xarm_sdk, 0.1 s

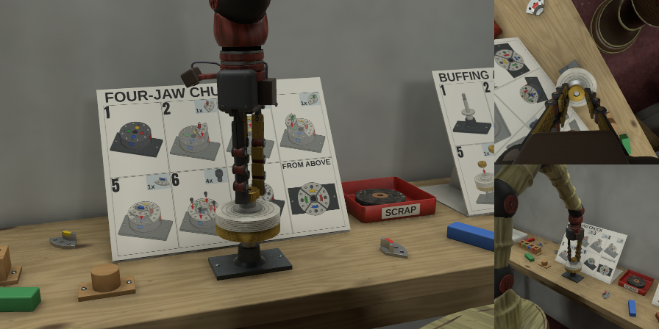R 589 -79 132, 0 0 -100, -66 75 0, 34. Camera -79 350 381, 81 -52 -26, -55 -84 -3
arm.set_servo_cartesian([589.4, -78.7, 132.4, 180.0, -0.2, -139.0])
arm.set_gripper_position(219)

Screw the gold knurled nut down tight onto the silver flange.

arm.set_servo_cartesian([589.2, -79.7, 132.7, 180.0, -0.3, -153.0])
arm.set_gripper_position(155)
